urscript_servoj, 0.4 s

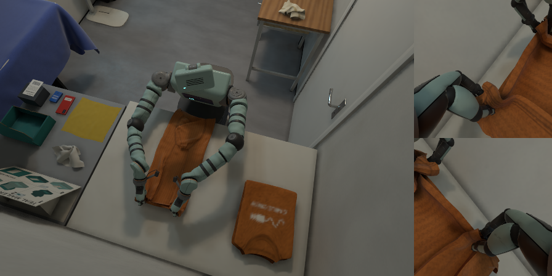R joints 98 32 -39 58 61 -75 49, 814 -85 64, 23 5 -97, 95 19 24, 0, tips 13 30 105, 18 41 105, 3 42 107. L joints 124 41 -102 58 92 -44 57, 815 83 63, 24 -5 -97, -95 20 -24, 0, tips 12 -27 105, 19 -40 105, 2 -39 104. Torso joints 75. Base. Camera 936 275 1315, -40 -11 -91, -29 96 1
servoj([1.7034, 0.5585, -0.6767, 1.0050, 1.0716, -1.3076, 0.8490]) # right
rq_move(255) # right
set_thumb([0.013, 0.030, 0.105]) # right
set_index([0.018, 0.041, 0.105]) # right
set_middle([0.003, 0.042, 0.107]) # right
servoj([2.1592, 0.7186, -1.7773, 1.0090, 1.6098, -0.7630, 0.9998]) # left
rq_move(254) # left
set_thumb([0.012, -0.027, 0.105]) # left
set_index([0.019, -0.040, 0.105]) # left
set_middle([0.002, -0.039, 0.104]) # left
set_torso([0.075])
set_base([0.000, 0.000, 0.0000])

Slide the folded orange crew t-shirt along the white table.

servoj([1.6759, 0.5912, -0.6696, 1.1127, 1.0742, -1.3636, 0.9133]) # right
set_thumb([0.016, 0.058, 0.093]) # right
set_index([0.016, 0.024, 0.097]) # right
set_middle([0.004, 0.031, 0.100]) # right
servoj([2.2069, 0.7651, -1.8296, 1.1212, 1.5592, -0.7537, 1.1026]) # left
rq_move(255) # left
set_thumb([0.015, -0.054, 0.093]) # left
set_index([0.015, -0.023, 0.095]) # left
set_middle([0.004, -0.034, 0.101]) # left
